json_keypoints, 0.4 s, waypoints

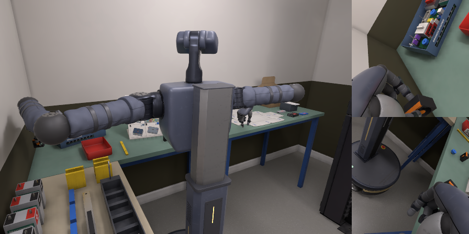R 286 -508 90, 3 -12 -99, -15 98 -13, 18, tips 15 24 124, 15 70 125, 7 44 73, -10 40 66, -21 39 60. L 314 670 153, 7 23 -97, -100 4 -6, 6, tips 15 -33 124, 16 -64 125, 7 -45 63, -10 -42 56, -22 -42 51. Base. Camera -730 380 547, 89 -34 -31, -36 -93 1
{"right": {"points": [282.6, -493.0, 208.8, 288.8, -526.5, 92.1, 283.0, -489.0, 87.3], "thumb": [15.5, 23.7, 124.1], "index": [14.9, 70.0, 125.3], "middle": [6.6, 43.7, 73.5], "ring": [-9.7, 39.9, 66.2], "little": [-21.0, 39.4, 59.9]}, "left": {"points": [305.6, 642.3, 269.6, 300.8, 670.9, 152.4, 326.6, 670.0, 154.0], "thumb": [15.2, -33.4, 124.1], "index": [15.8, -63.8, 125.0], "middle": [6.7, -44.8, 63.1], "ring": [-10.3, -41.6, 56.4], "little": [-21.8, -42.0, 51.3]}, "base": [0.0, 0.0, 0.000]}

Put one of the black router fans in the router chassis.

{"right": {"points": [283.1, -493.0, 208.9, 289.2, -526.5, 92.3, 283.3, -488.9, 87.5], "thumb": [15.6, 24.5, 124.1], "index": [15.2, 69.1, 125.3], "middle": [6.6, 44.0, 72.9], "ring": [-9.7, 39.9, 66.1], "little": [-21.7, 39.5, 59.4]}, "left": {"points": [413.9, 638.8, 293.1, 413.1, 666.2, 175.9, 432.8, 668.8, 178.1], "thumb": [15.9, -42.6, 121.0], "index": [16.9, -54.8, 122.6], "middle": [6.7, -44.8, 63.0], "ring": [-10.2, -43.2, 55.7], "little": [-21.1, -41.3, 52.0]}, "base": [0.1, 0.0, 0.000]}
